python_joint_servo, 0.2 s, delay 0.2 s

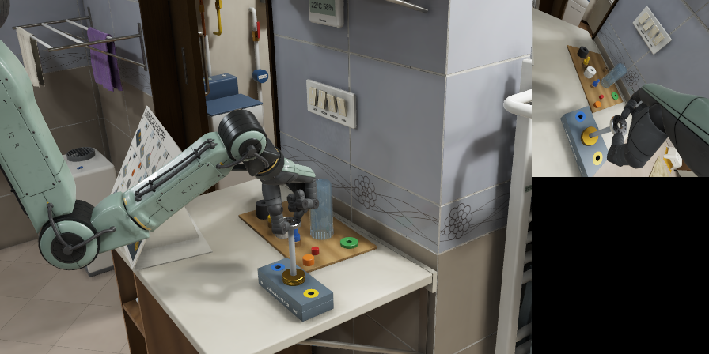R joints 21 7 115 22 -90 -48, 568 -96 168, 9 -15 -98, 86 50 0, 20, tips 22 29 129, 23 83 130, 8 53 79, -13 51 70. Torso joints 788. Base. Camera 6 -1056 753, 43 81 -39, 87 -49 -7
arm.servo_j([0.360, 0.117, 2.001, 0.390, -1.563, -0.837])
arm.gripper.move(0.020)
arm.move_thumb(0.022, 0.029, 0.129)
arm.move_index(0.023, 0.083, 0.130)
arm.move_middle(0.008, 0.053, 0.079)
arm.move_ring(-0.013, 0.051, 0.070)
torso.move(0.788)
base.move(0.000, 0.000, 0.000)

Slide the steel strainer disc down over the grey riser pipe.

arm.servo_j([0.359, 0.111, 1.978, 0.389, -1.537, -0.847])
arm.gripper.move(0.005)
arm.move_thumb(0.022, 0.032, 0.128)
arm.move_index(0.024, 0.080, 0.129)
